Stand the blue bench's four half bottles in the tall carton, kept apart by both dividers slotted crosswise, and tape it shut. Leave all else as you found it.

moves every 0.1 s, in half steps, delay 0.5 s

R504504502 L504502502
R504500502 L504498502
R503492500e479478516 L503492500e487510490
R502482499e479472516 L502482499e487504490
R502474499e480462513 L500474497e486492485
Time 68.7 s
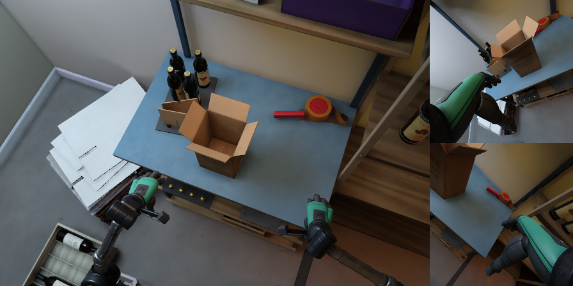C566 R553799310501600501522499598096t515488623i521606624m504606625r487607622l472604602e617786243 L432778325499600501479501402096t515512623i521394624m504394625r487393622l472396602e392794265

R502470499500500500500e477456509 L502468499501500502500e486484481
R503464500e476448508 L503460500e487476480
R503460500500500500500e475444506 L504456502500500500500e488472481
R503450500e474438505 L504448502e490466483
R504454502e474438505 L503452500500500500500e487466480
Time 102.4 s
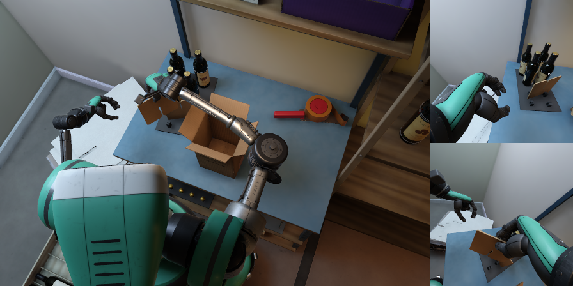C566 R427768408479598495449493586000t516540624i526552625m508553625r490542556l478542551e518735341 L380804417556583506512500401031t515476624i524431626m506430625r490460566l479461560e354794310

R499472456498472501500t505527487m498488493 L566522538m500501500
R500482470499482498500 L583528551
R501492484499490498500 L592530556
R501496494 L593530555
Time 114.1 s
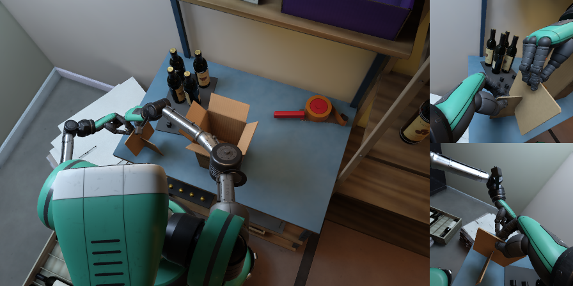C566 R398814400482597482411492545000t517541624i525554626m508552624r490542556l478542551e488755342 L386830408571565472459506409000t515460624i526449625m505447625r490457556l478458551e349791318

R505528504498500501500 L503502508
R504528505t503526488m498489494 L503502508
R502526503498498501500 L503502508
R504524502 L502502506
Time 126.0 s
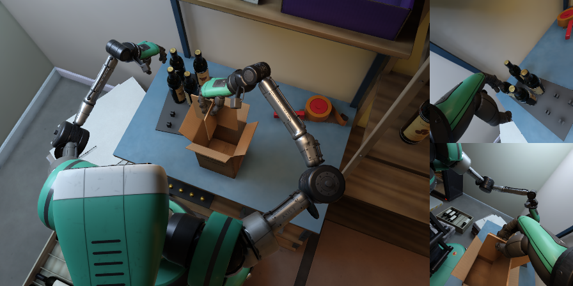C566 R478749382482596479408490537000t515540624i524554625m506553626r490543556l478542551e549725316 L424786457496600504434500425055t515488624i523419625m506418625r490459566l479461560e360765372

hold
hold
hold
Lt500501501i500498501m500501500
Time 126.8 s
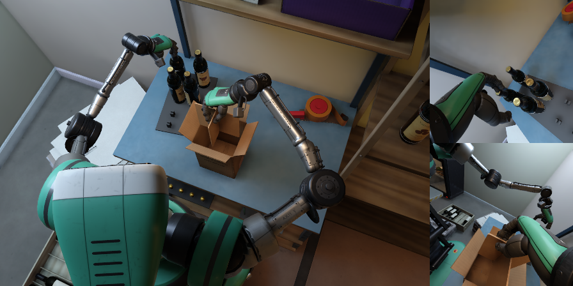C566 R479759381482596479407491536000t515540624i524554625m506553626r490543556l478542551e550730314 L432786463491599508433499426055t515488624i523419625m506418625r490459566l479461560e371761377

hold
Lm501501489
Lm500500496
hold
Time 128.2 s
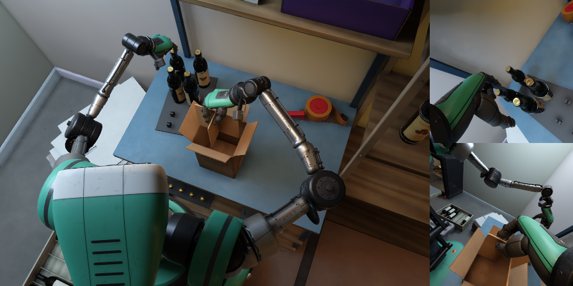C566 R478763382481596480408490537000t515540624i524554625m506553626r490543556l478542551e550731313 L432787463491599508433500426053t516500624i515409625m506456575r490459566l479461560e371762377

R500570500e499518496 L499504498t500501500i499500500m500501500r500500501l501500500
R500574500500500497500e496520501 L499504498t499500500m500500501r500500501
R500574500499500496500e492524503 L500504500l500500501
R497576500497500492500e490524507 L500506500i500499500
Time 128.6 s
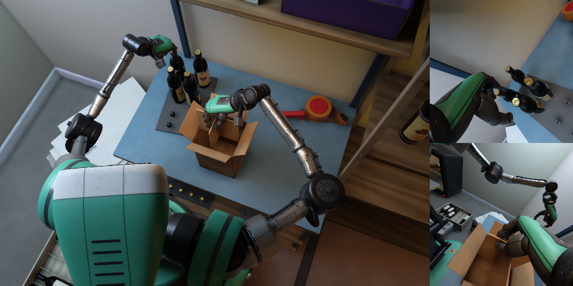C566 R478772382481596481408489537000t515540624i524554625m506553626r490543556l478542551e550735312 L432788463491599508433500426039t516491624i515417625m506456575r490459566l479461560e371762377

R497576500496500488500 L500506500t500499500
R497576502495500486500 L500506500
R497574502495500486500 L500504500
R498576501494500485500 L500504500
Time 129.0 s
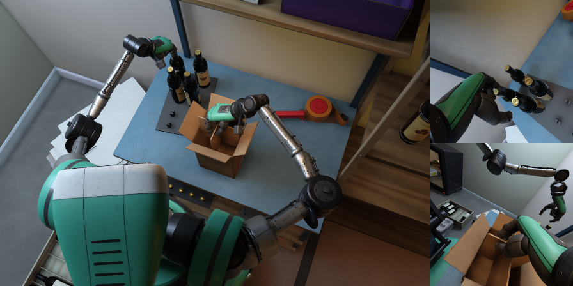C566 R478786382482597481407490537000t515540624i524554625m506553626r490543556l478542551e550740312 L432789463491599508433500426037t515489624i515419625m506456574r490460566l479461560e371762377

R497576500494500485500 L499506498
R497574500496500485500e478514521 L499504498
R498566501496500488500e480512517 L500504500
R498554501498500491500e484512512 L500504500
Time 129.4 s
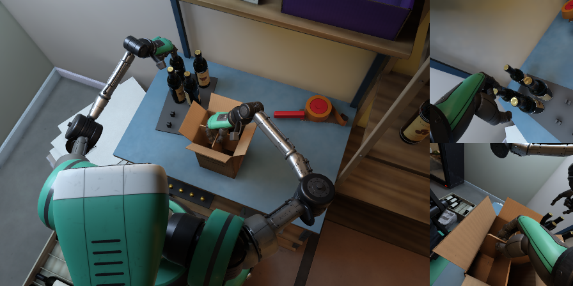C566 R478802382490597477407499537000t515540624i524554625m506553626r490543556l478542551e547745314 L432790463491599508433500426036t515488624i515418625m506456575r490459566l478461560e371763377

R500542500499500496500 L500506500
R500530500500500497500 L500504500
R500526500
R499524498
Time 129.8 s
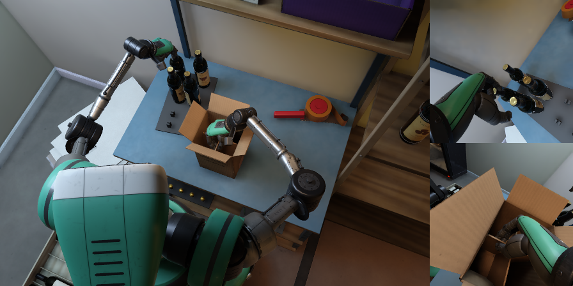C566 R478818381500596473407510536000t515539624i524553625m506553626r490543556l478542551e543749318 L432791463491599508433500426036t515488624i515418625m506456575r490459566l478461560e371763376

R500514500
R500504500
hold
hold
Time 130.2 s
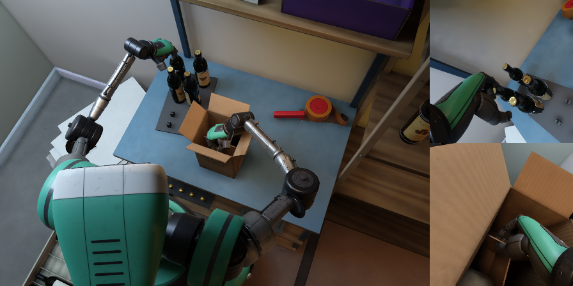C566 R478827382503596472408513536000t515539624i524553625m506553626r490543556l478542551e540752320 L432792463491599508433500426036t515488624i515418625m506456575r490459566l478461560e371763376

Rt501508498i499497499m500496499 L499518498t500498500i500503500
Rt500503499i500499499m500499499 L499536498t500495500i500505500
R500500500t500499500i500501500m500501500 L499548498i500505500
R500498500t500499500i500502500m500502500 L500550497502500499500t500496500i500505500
Rt500498500i500502500m500502500 L500544497t500496500i500504500
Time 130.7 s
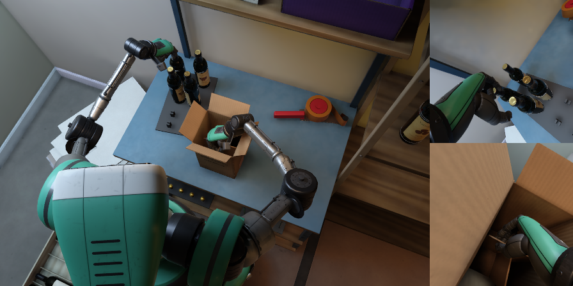C566 R478829382503596472408513536000t515539624i524553625m506553625r490543556l478542551e539753320 L432792463491599508432500426036t515488624i515418625m506456575r490459566l478461560e371763376

Rt500498500i500503500m500503500 L499536498t500496500
Rt500495500i500506500m500506500r500499501l500499501 L500520500t500492499i501509499m500500499r500500499l501500499
Rt500491500i500510500m500510500r500499502 Lt500499500i500501500r500501500l501500500
Rt500493500r500500505l501498505
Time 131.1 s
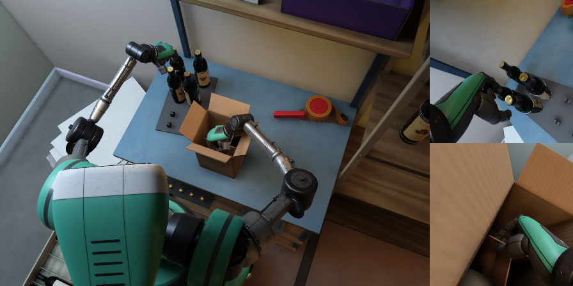C566 R478829382503596472408513536001t515538625i524554625m506553625r490543556l478542551e539753320 L432798463491599508433499426030t515484625i515422625m506456575r490459566l478461560e371765375

Rr500499504l501499504 Lt500499500i500501500m500500501
R500498500r500499507 Lt500496500i500505500
Rl500500504 Lt500495500
Rr500499504 Lt500496500i500504500r500499500
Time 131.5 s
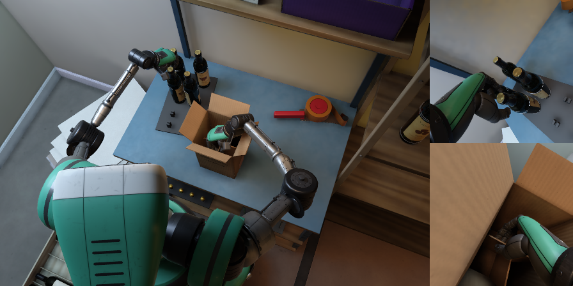C566 R478829382503596472408513536008t515535625i524558625m506557625r490542556l478541551e539753320 L431806463491599508433500426022t515479624i515428625m506456574r490459566l479461560e371768373

Rl500499502 Lt500496500i500505500
Rr500500501l500500501 Lt500496500i499500500
Lt500499500i500499500
L499500498t501488497i502514496m500500498r500500499l500500499
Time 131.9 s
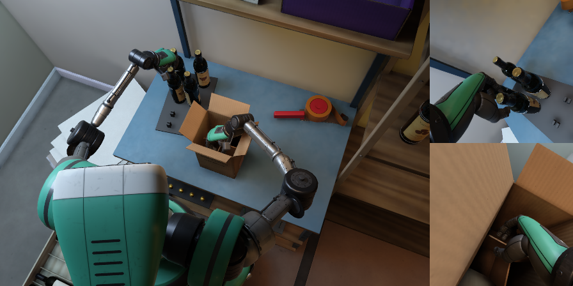C566 R478829382503596472408513536022t515528625i524566625m506565625r490541562l479540555e539753320 L432806463491599508432500426019t515477624i515430625m506456574r490460566l479461560e371768373

Lt502475491i504528490m500500497r500500497l500500497
Lt504466485i506536484m500500497
Li507534485m500500497r500500497l501500497
Lt504466485i507534484m500500497r500500497
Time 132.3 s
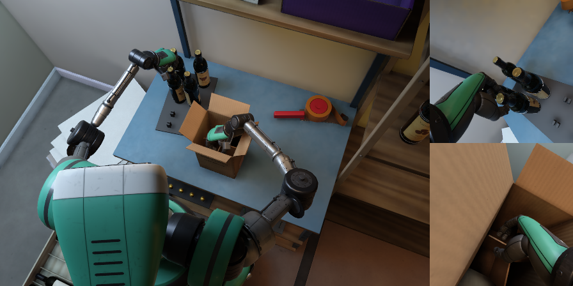C566 R478829382503596472408513536023t515528625i524566625m506565625r490540566l478539559e539753320 L432806463491599508432500426014t515472625i515432626m506456575r490460566l479461560e371768373

Lm500500497r500500497l501500498
R500498500 Lm500500497r500500497l500500498
hold
Lm500500497r500499497l500500498
hold
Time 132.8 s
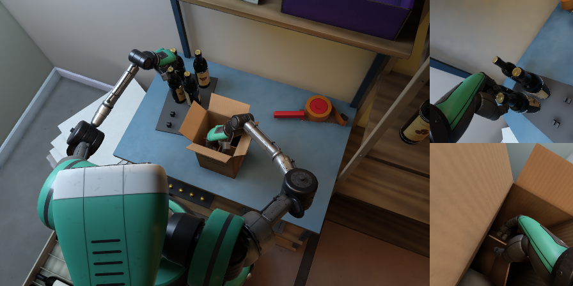C566 R478829382503596472408513536023t515528625i524566625m506565625r490540566l478539559e539753320 L432806463491599508433500426010t516470624i515435625m506456571r490460563l479461557e371768373

R499496498 L500496500t503467485m500500497r500499498l500499498
R499476498 L499480498
R502450499 L499460496m500499498r499499498
R502422499 L498438491
R500404497e520454497 L494426482m500499499r499499499l500499499
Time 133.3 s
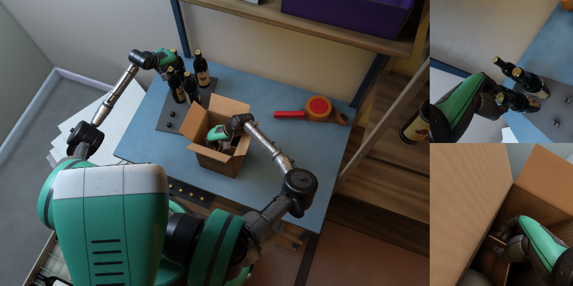C566 R478829382503596472408513536023t515528625i524566625m506565625r490540566l478539559e539753320 L432806463491599508433500426010t516470624i515434625m506456567r490460559l479461554e371768373

R500392497e518448501 L486414468
R499390496 L482406456
R498390497 L480402450
R502392496 L480400450
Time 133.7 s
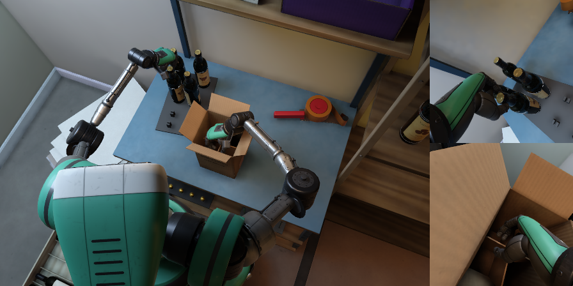C566 R478824382503596472408513536023t515528625i524566625m506565625r490540566l478539559e540751320 L431803463491599508433500426010t515470624i515435625m506456564r490459557l479460552e370768373

R515396494500500500500e512456493 L480400450
R533404491503500500500e520458480 L481400452498502501500
R561428482508500501500e534468455 L484396455498506501500
R589460472513500500500 L486392461500510500500
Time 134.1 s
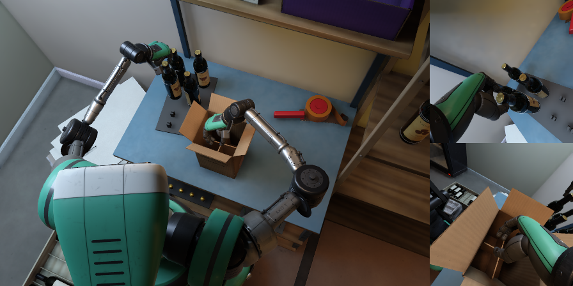C566 R478803382503596473408513536023t515528625i524566625m506565625r490540566l478539559e544742319 L429787457491599509433501426010t515470624i515435625m506455563r490458556l478459551e365765374

R603482468514500502500 L490390470500514500500
R606492469515500504500 L494386479500518500500
R607498470515500504500 L495388484498520501500
R606498471516500501500 L498390484499522498500
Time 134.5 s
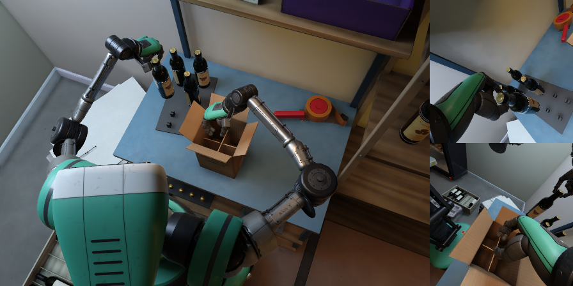C566 R481781381503596474408513537023t515528625i524566625m506565625r490540566l478539559e548733317 L425768447491599509432501426010t515470624i515435625m506455563r490458556l478459551e360761374

R600498470516500501500e518492424 L512396476499526498500e515428524
R593496471514500502500 L533406463500528500500e512426519
R575498477511500502500 L557432453500528500500e518444514
R552500483507500500500 L578462444500526500500e523462511
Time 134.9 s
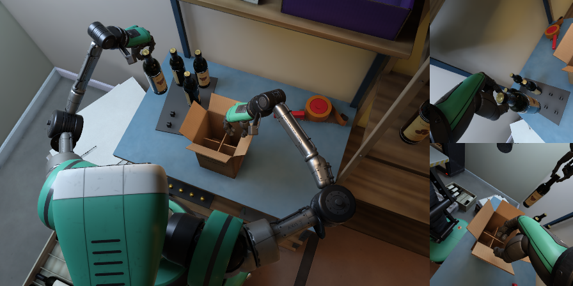C566 R501775376501599484408507538023t515528625i524566625m506565625r490540566l478539559e556732301 L423746441492599510426501433010t515470624i515435625m506455563r490458556l478459551e360752378

R527500493 L590484443500524500500e530474510
L591492445499524498500e540484510
R500500500500500500500 L593498444499524498500
L591496442499524498500
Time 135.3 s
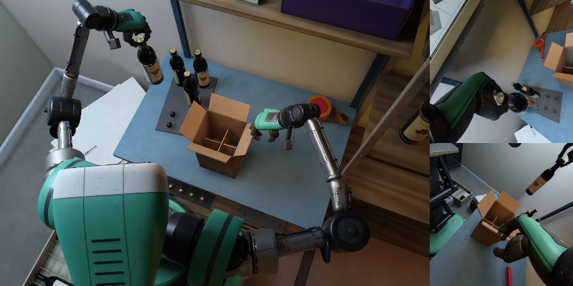C566 R522775370500600495408502539023t515528625i524566625m506565625r490540566l478539559e561731285 L425725436494599511415500447010t515470624i515435625m506455563r490458556l478459551e364738383

L591496442500522500500
L591496442500522500500
L593496441502524499500
L591496442499524498500
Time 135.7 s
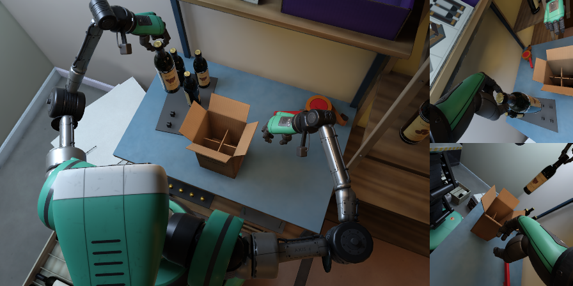C566 R529775368500600499408500539023t515528625i524566625m506565625r490540566l478539559e561731281 L443720424495599512407500464010t515470624i515435625m506455563r490458556l478459551e370732386

L590496443499522498500
L590498443499522498500
L587502443502522499500e553480491
L579512449502520499500e532470493
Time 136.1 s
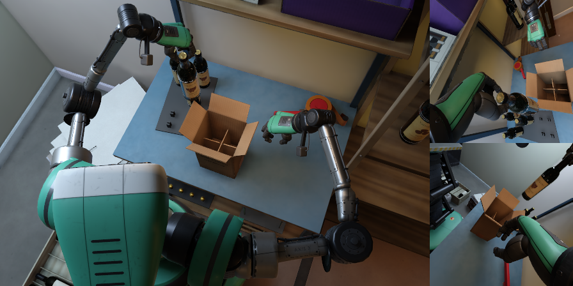C566 R529775368500600499408500539023t515528625i524566625m506565625r490540566l478539559e561731281 L462720413497599512402499480010t515470624i515435625m506455563r490458556l478459551e383731387

L555532464500514497500e513490498
L530550480499508498500
L510556493
L500542500
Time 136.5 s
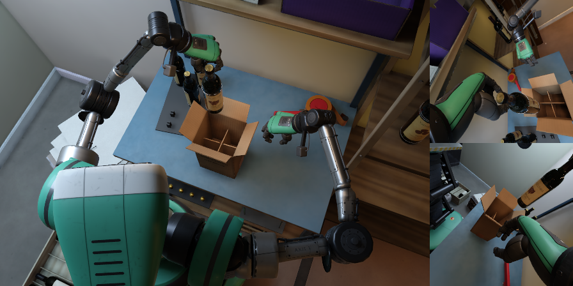C566 R529775368500600499408500539023t515528625i524566625m506565625r490540566l478539559e561731281 L482721401499599512400500497010t515470624i515435625m506455563r490458556l478459551e397729386

L497522500
hold
hold
hold
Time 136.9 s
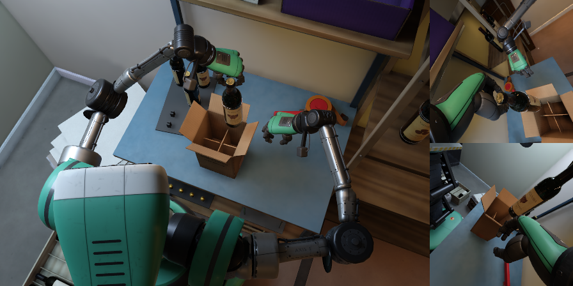C566 R529775368499600499408500539023t515528625i524566625m506565625r490540566l478539559e561731281 L495728393501599512400500508010t515470624i515435625m506455563r490458556l478459551e402728385

hold
hold
hold
L497496500
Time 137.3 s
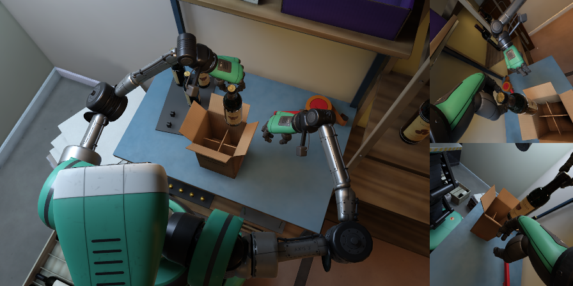C566 R529775369500600499408500539023t515528625i524566625m506565625r490540566l478539559e561731281 L495734393501599512400500508010t515470624i515435625m506455563r490458556l478459551e401732386

hold
hold
hold
L498516497
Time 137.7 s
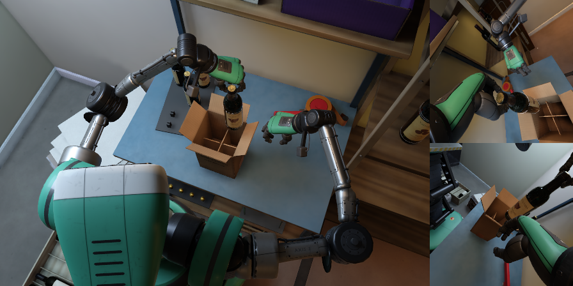C566 R529775368500600499408500539023t515528625i524566625m506565625r490540566l478539559e561731281 L495734393501599512400500508010t515470624i515435625m506455563r490458556l478459551e401732386

L495538494
L497554492
L497560492
L499564496
